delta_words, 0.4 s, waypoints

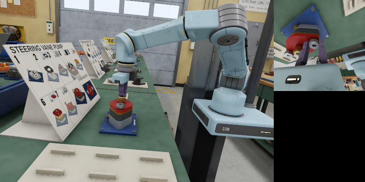R -32 211 686, 0 100 0, 29 0 96, 27. Camera 312, 3 28 96, 100 -9 0

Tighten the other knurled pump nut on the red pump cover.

R left 6 down 2 away 5 ccw 20 open 10
